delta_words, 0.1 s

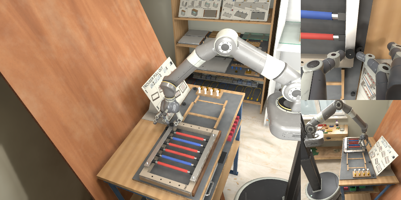R -11 1113 1319, -4 100 2, -89 -4 45, 27, tips 0 -27 176, 30 96 176, 0 24 177, -30 98 176. Base. Camera 2060, -7 58 81, 99 12 0

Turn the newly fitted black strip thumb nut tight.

R up 3 ccw 20 open 4t500498500i500517490m500502501r500517490 B500500500
